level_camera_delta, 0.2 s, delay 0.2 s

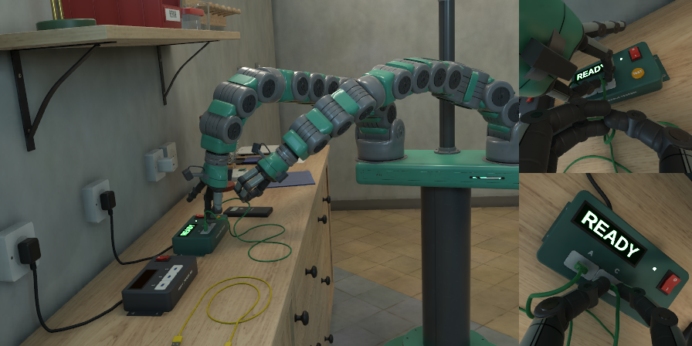R -161 413 1357, -22 97 6, -47 -16 87, 47, tips 0 -3 143, 12 104 127, -12 17 149. L -79 372 1372, -78 62 -7, 30 47 83, 0, tips 0 7 130, 12 -3 130, -12 -2 132. Camera 1279, -2 22 98, 100 8 0

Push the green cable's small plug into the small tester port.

R500500499499500500503t500493502i500500500m500493497 L500500500t500497498i500501500m500504498
